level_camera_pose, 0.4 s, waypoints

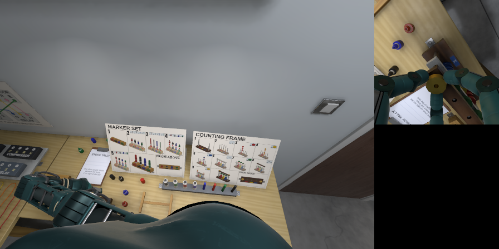R -415 752 183, 1 100 0, -95 1 -31, 25, tips 0 -22 152, 17 10 151, -18 11 151. Base. Head 25 52. Camera 1706, 0 79 62, 100 0 0
R396688296501600500405501469025t500500500i500500500m500500500 B500500500 E500500

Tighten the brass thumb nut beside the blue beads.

R396688296500600500406500465031t500497500i503502500m499501500 E499500
